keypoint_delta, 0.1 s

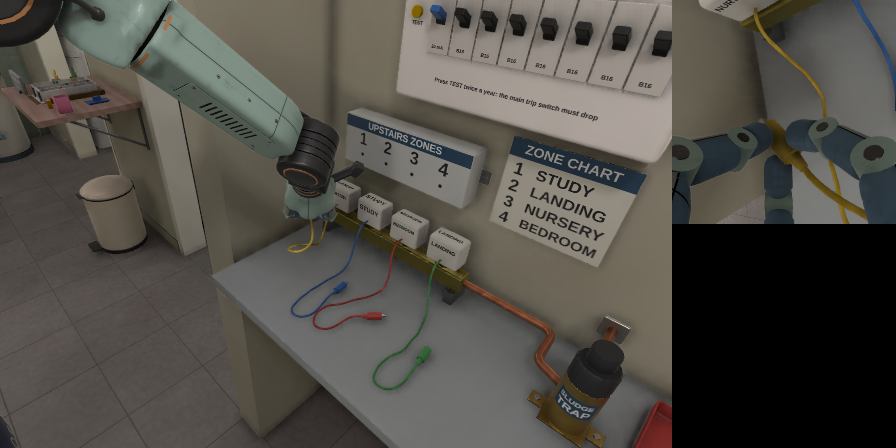R -36 420 660, -2 77 63, -5 63 -77, 12, tips 0 -17 147, 13 3 147, -12 3 145. Camera 584, 2 56 83, 100 -3 0

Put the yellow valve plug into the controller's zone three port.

R510481493528510486524494506t500500500i486498494m513499494
